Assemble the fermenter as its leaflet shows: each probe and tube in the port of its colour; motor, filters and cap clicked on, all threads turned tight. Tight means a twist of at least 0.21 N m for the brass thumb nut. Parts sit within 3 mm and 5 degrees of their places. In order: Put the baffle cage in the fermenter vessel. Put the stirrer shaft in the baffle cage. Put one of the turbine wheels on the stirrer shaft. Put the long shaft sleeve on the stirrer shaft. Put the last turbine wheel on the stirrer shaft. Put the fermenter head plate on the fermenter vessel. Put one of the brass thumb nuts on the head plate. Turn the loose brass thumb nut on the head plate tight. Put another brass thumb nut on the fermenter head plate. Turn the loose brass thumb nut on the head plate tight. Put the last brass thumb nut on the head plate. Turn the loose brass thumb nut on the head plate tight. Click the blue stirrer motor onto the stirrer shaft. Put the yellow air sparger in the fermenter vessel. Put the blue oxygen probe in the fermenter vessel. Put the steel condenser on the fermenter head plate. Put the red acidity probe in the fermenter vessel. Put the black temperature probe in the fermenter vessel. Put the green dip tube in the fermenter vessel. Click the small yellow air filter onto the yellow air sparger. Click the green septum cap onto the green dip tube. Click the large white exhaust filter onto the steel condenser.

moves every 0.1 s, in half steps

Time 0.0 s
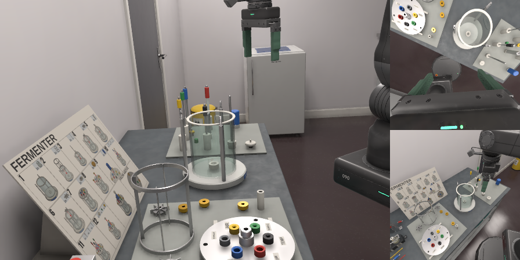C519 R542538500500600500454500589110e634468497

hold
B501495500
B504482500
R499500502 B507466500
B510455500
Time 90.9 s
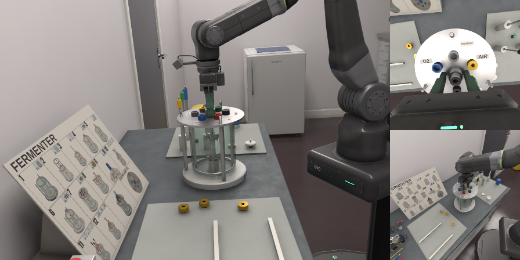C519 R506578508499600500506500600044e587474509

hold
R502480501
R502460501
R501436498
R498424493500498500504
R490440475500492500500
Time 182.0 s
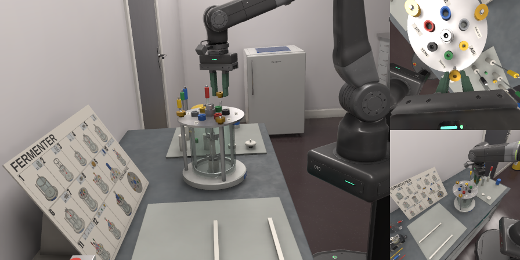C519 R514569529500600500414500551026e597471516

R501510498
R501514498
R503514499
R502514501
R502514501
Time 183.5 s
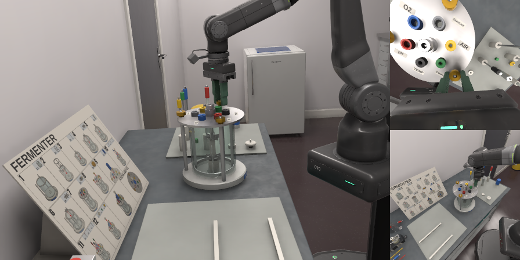C519 R514576528500600500455500589026e594472515

R502500501500616500500
R502500501500616500500
R502500501500616500500
R502500501500616500500
R502500501500616500500
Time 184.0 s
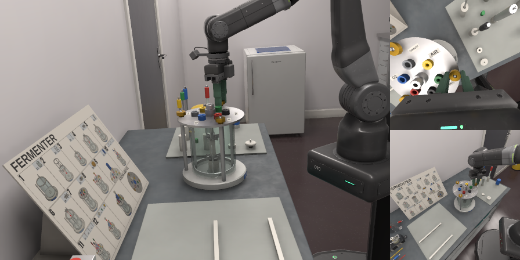C519 R514576528500600500557500582026e594472515

R501500503500616500500
R501500503500616500500
R501500503500616500500
R501500503500616500500
R501500503500616500500
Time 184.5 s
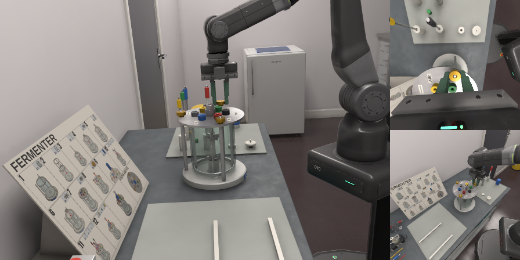C519 R514576528500600500600500500026e594472515

R501500503500616500500
R501500503500616500500
R501500503500614500500
R501500503500596500500
R504500501500570500500
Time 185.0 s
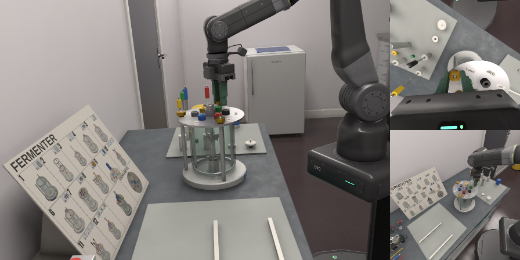C519 R514576528500600500544500410026e594472515

R504500501500540500500
hold
hold
hold
R504500501500500500510
R504500501500500500507
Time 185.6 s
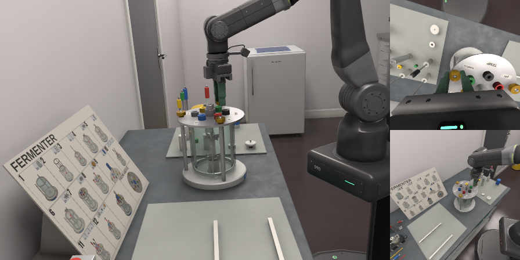C519 R514576528500600500528500404026e594472515

hold
hold
R502498501500486500500
R503498499500462500500
R503498499500434500500
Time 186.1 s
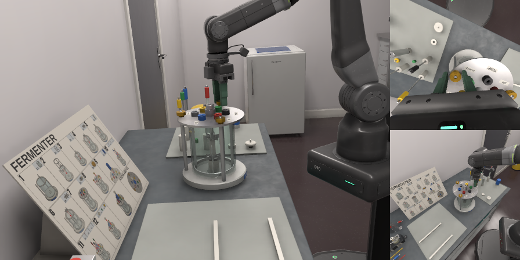C519 R514576529500600500545500411033e594472515

R503500499500410500500
R500500500500396500500
R500498500500390500500
R503498499500390500500
R503498499500390500500
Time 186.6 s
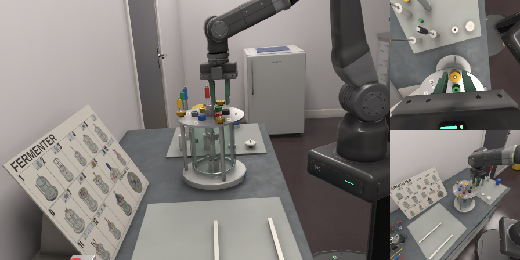C519 R514576529500600500599500488033e594472515

R503500499500390500500
R502500501500390500500
R502500501500390500500
R501498498500390500500
R501498498500390500500
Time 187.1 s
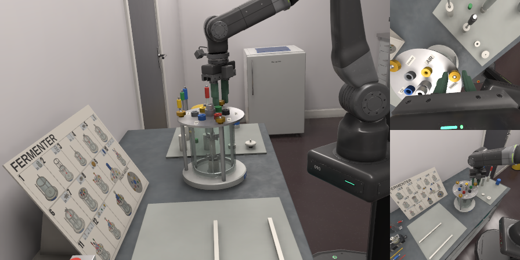C519 R514576529500600500569500572033e594472515

R503498499500390500500
R502500501500390500500
R502500501500390500500
R500500500500390500500
R501498498500390500500
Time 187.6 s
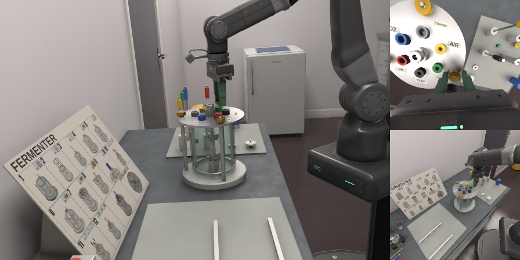C519 R514576529500600500465500593033e594472515

R503498499500390500500
R503498499499388502500
R502500501499388502500
R502500501502390501500
R503498499502390501500
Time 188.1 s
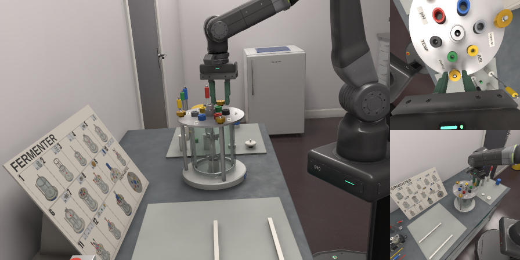C519 R514576529500600500402500517033e594472515

R501498498500390500500
R503498499500390500500
R502500501500390500500
R503500499500390500500
R501500498500390500500
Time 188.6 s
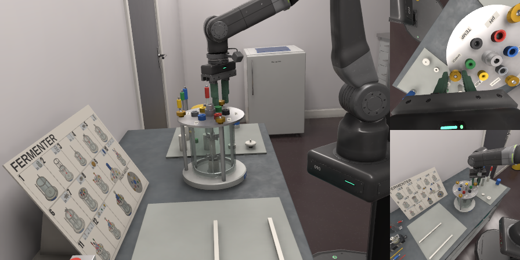C519 R514576529500600500434500425033e594472515

R503498499500402500500
R502498501500420500500
R502498501499448502490
R500500500499476502500
hold
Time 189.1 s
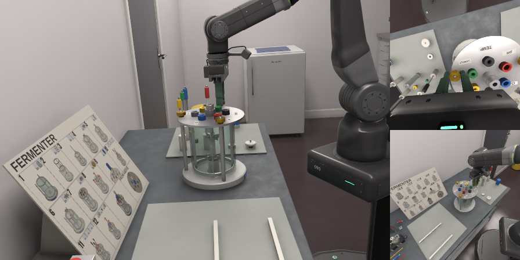C519 R514576528500600500481500402026e594472515

hold
R502500501500516500500
R502500501500540500495
R502500501501566498500
R502500501501590498500
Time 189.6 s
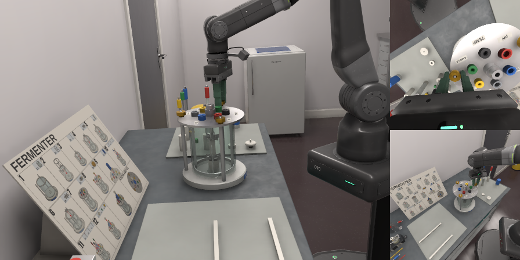C519 R514576528500600500447500415026e594472515

R502500501500606500500
R502500501500610500500
R502500501500610500500
R502500501500610500500
R502500501500610500500
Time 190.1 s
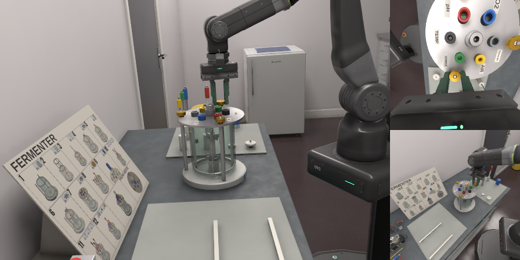C519 R514576528500600500400500491026e594472515

R502500501500610500500
R502500501500610500500
R502500501500610500500
R502500501500610500500
R502500501500610500500
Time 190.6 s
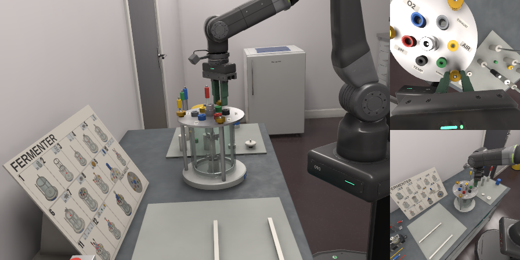C519 R514576528500600500449500586026e594472515

R502500501500610500500
R502500501500612500500
R502500501500612500500
R502500501500610500500
R502500501500610500500
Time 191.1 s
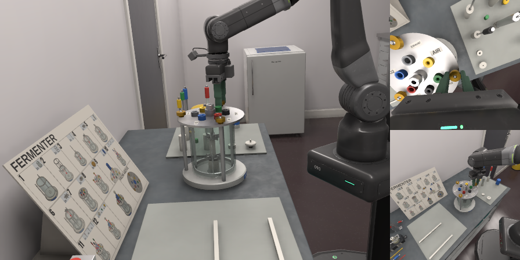C519 R514576528500600500547500588026e594472515

R502500501500610500500
R502500501500610500500
R502500501500610500500
R502500501500610500500
R502500501500610500500
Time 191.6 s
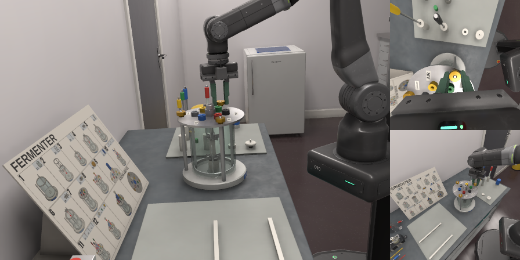C519 R514576528500600500599500515026e594472515

R502500501500610500500
R502500501499612502500
R502500501499612502500
R502500501500610500500
R502500501500598500500
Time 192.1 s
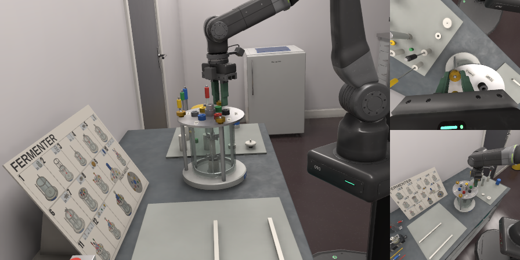C519 R514576528500600500564500423026e594472515

R502500501500580500500
R502500501500552500500
R502498501500524500500
hold
hold
R502498501500498500510
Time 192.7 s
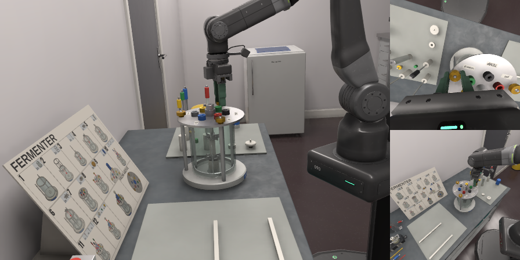C519 R514576528500600500527500404026e594472515

R502498501500498500507
R502498501500500500500
hold
hold
R502500501
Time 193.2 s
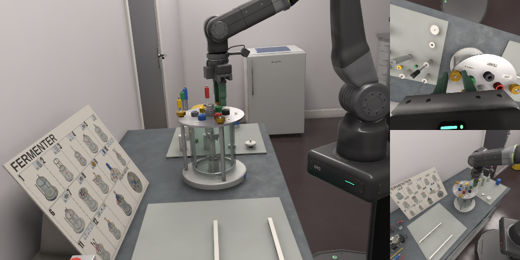C519 R514576529500600500527500404033e594472515

R503500499500496500500
R503500499500474500500
R503498499500448500500
R502498501500422500500
R502498501500402500500
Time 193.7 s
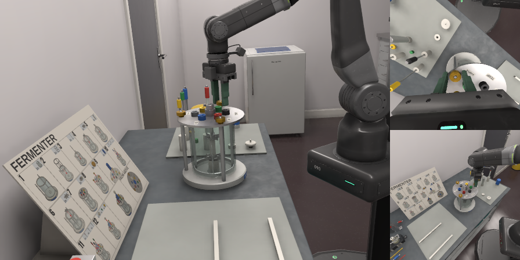C519 R514576529500600500567500426033e594472515

R501500498500392500500
R501500498500390500500
R503500499500390500500
R502498501500390500500
R502498501500388500500
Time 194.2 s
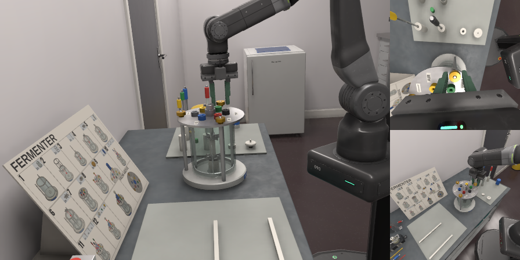C519 R514576529500600500598500519033e594472515

R503500499500388500500
R503500499500390500500
R501498498500390500500
R500498500500390500500
R502500501500390500500
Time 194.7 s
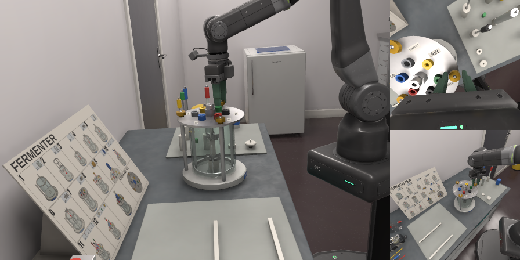C519 R514576529500600500534500594033e594472515

R503500499500390500500
R503498499500390500500
R503498499500390500500
R502498501500390500500
R502500501500390500500
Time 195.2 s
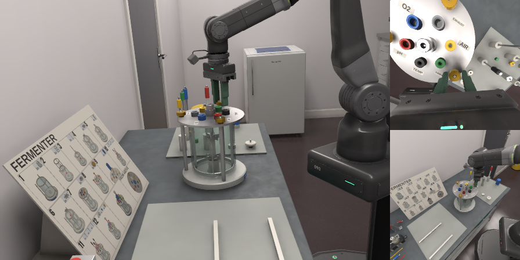C519 R514576529500600500437500578033e594472515

R501500498500390500500
R501500498500390500500
R503498499500390500500
R502498501500390500500
R502498501499390502500
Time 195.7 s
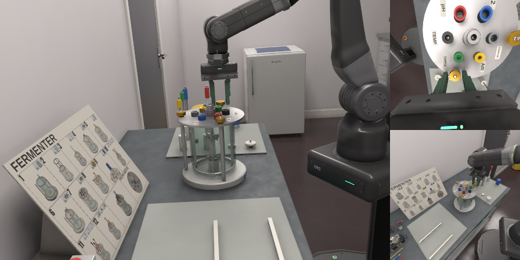C519 R514576529500600500401500487033e594472515

R502500501499390502500
R503500499500390500500
R501498498500390500500
R501498498500392500500
R502498501500410500500
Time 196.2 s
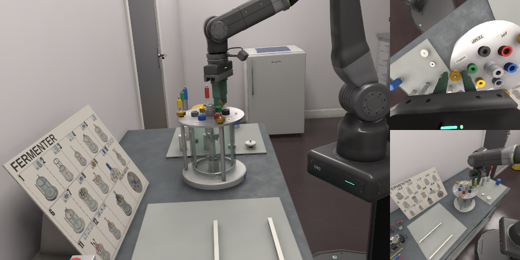C519 R514576529500600500450500413033e594472515

R503500499500434500490
R503500499499464502500
R503500499499486502500
R502498501
hold
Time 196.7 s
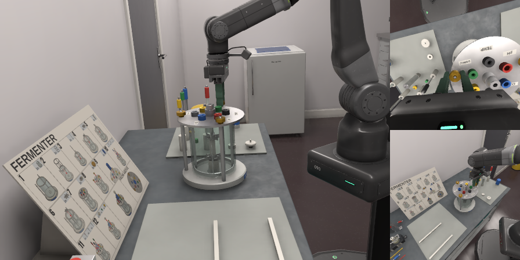C519 R514576528500600499480499402027e594472515

hold
R502498501502506501500
R502498501502526501495
R502498501500552500500
R501498503500580500500
R501498503500600500500
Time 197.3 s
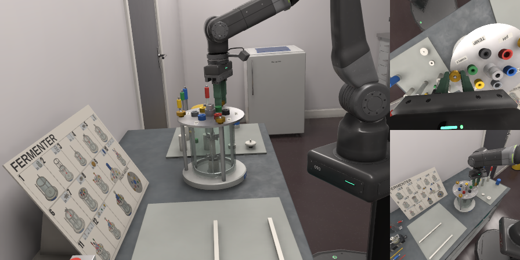C519 R514576528500600500447500415026e594472515

R501498503500608500500
R501498503500610500500
R501498503500612500500
R501498503500612500500
R501498503500612500500
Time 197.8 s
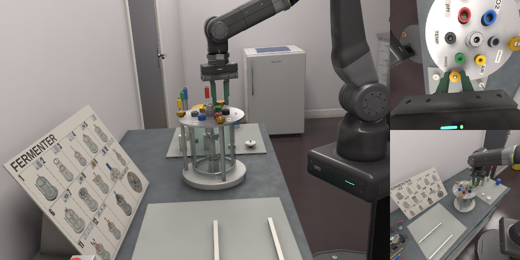C519 R514576528500600500400500500026e594472515

R503498503500612500500
R503498503500612500500
R503498503501610498500
R503498503501610498500
R504498501500612500500
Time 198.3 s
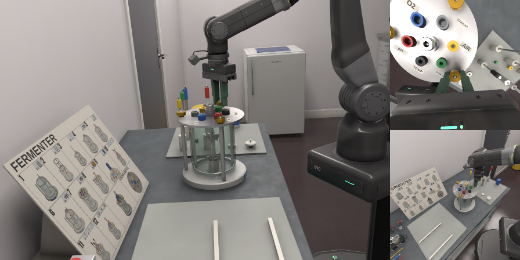C519 R514576528500600500449500586026e594472515

R504498501500612500500
R504498501500612500500
R504498501500612500500
R504498501500610500500
R504498501500610500500
